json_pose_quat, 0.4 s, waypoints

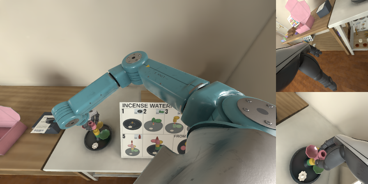R 485 -97 133, -4 12 -99, 56 -82 -13, 22, tips 15 30 124, 24 67 125, 6 67 125. L 264 312 65, -6 0 -100, -100 0 6, 96, tips 15 12 123, 21 -106 124, 4 -106 125. Base. Head -45 42. Camera 117 -60 620, 52 -53 -67, -71 -70 0
{"right": {"position": [0.485, -0.097, 0.133], "rotation": [0.065, -0.953, -0.295, 0.003], "gripper": 0.022, "thumb": [0.015, 0.030, 0.124], "index": [0.024, 0.067, 0.125], "middle": [0.006, 0.067, 0.125]}, "left": {"position": [0.264, 0.312, 0.065], "rotation": [0.019, 0.707, -0.706, -0.021], "gripper": 0.096, "thumb": [0.015, 0.012, 0.123], "index": [0.021, -0.106, 0.124], "middle": [0.004, -0.106, 0.125]}, "base": [0.000, 0.000, 0.000], "head": [-0.791, 0.729]}

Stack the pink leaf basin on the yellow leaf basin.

{"right": {"position": [0.481, -0.096, 0.123], "rotation": [0.064, -0.954, -0.293, 0.006], "gripper": 0.007, "thumb": [0.016, 0.052, 0.116], "index": [0.022, 0.056, 0.122], "middle": [0.006, 0.056, 0.121]}, "head": [-0.789, 0.729]}
